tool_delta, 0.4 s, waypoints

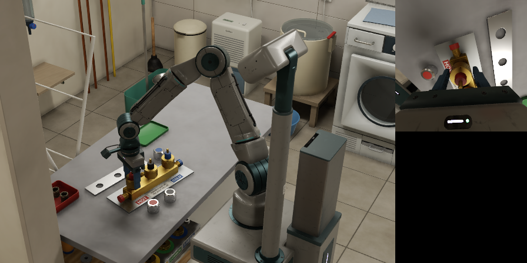R -222 1315 1691, 1 100 0, -56 0 83, 56. Base. Camera 1387, 0 55 84, 100 0 0

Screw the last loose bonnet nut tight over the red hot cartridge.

R499501500500500384500 B500500500
